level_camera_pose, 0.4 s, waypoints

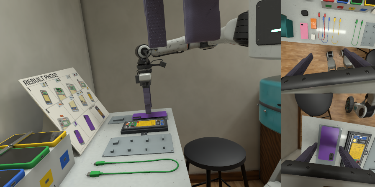R 8 267 913, 0 100 0, -7 0 -100, 89. L 36 -13 227, 0 100 0, -16 0 99, 128. Camera 313, -2 21 98, 99 11 0
R502567478500600500493500400089 L509497307500600500484500599128

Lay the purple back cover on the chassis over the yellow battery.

R502573478500600500493500400089
